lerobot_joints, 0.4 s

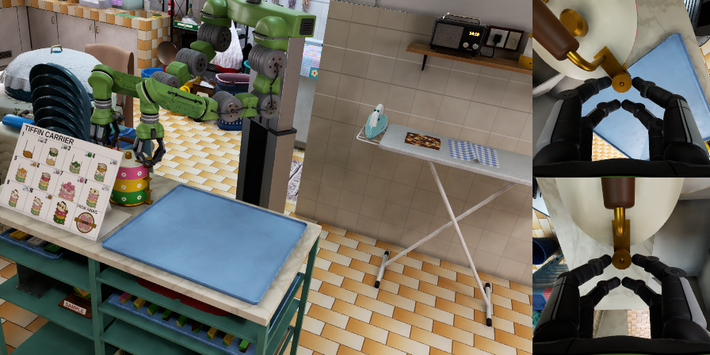R joints -20 57 -4 58 122 145 111, 643 5 1008, 0 0 -100, 86 52 0, 27, tips 18 -20 147, 18 23 147, -18 8 144, -18 -9 144. L joints -2 -2 81 33 122 146 116, 546 185 1007, 0 0 -100, -99 12 0, 27, tips 19 22 147, 18 -21 147, -18 -8 143, -18 8 144. Torso joints 759. Base. Camera 1157 1604 1761, -56 -69 -46, -81 58 11
{"right_j1.pos": -19.9, "right_j2.pos": 57.5, "right_j3.pos": -3.9, "right_j4.pos": 57.7, "right_j5.pos": 122.0, "right_j6.pos": 145.2, "right_j7.pos": 110.8, "right_grip.pos": 22, "right_thumb_x.pos": 18.5, "right_thumb_y.pos": -20.5, "right_thumb_z.pos": 146.8, "right_index_x.pos": 18.4, "right_index_y.pos": 22.7, "right_index_z.pos": 146.9, "right_middle_x.pos": -18.4, "right_middle_y.pos": 7.6, "right_middle_z.pos": 143.5, "right_ring_x.pos": -18.4, "right_ring_y.pos": -9.0, "right_ring_z.pos": 144.1, "left_j1.pos": -1.5, "left_j2.pos": -2.2, "left_j3.pos": 81.1, "left_j4.pos": 33.0, "left_j5.pos": 121.7, "left_j6.pos": 145.8, "left_j7.pos": 116.1, "left_grip.pos": 22, "left_thumb_x.pos": 18.7, "left_thumb_y.pos": 21.8, "left_thumb_z.pos": 146.7, "left_index_x.pos": 18.4, "left_index_y.pos": -21.3, "left_index_z.pos": 146.6, "left_middle_x.pos": -18.4, "left_middle_y.pos": -7.9, "left_middle_z.pos": 143.5, "left_ring_x.pos": -18.4, "left_ring_y.pos": 8.2, "left_ring_z.pos": 143.7, "t1.pos": 758.7, "forward.pos": 0.0, "left.pos": 0.0, "turn_left.pos": 0.0}

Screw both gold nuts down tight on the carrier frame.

{"right_j1.pos": -20.7, "right_j2.pos": 60.0, "right_j3.pos": -3.3, "right_j4.pos": 52.1, "right_j5.pos": 126.5, "right_j6.pos": 139.4, "right_j7.pos": 70.4, "right_grip.pos": 19, "right_thumb_x.pos": 18.4, "right_thumb_y.pos": -18.2, "right_thumb_z.pos": 146.8, "right_index_x.pos": 18.4, "right_index_y.pos": 20.1, "right_index_z.pos": 146.9, "right_middle_x.pos": -18.4, "right_middle_y.pos": 15.7, "right_middle_z.pos": 146.7, "right_ring_x.pos": -18.4, "right_ring_y.pos": -16.4, "right_ring_z.pos": 146.4, "left_j1.pos": -2.1, "left_j2.pos": -4.7, "left_j3.pos": 77.9, "left_j4.pos": 42.3, "left_j5.pos": 114.6, "left_j6.pos": 154.2, "left_j7.pos": 153.6, "left_grip.pos": 19, "left_thumb_x.pos": 18.7, "left_thumb_y.pos": 20.1, "left_thumb_z.pos": 146.8, "left_index_x.pos": 18.4, "left_index_y.pos": -19.5, "left_index_z.pos": 146.6, "left_middle_x.pos": -18.4, "left_middle_y.pos": -16.0, "left_middle_z.pos": 146.7, "left_ring_x.pos": -18.4, "left_ring_y.pos": 16.1, "left_ring_z.pos": 146.9, "t1.pos": 756.9, "forward.pos": 0.1, "left.pos": -0.1, "turn_left.pos": 0.0}
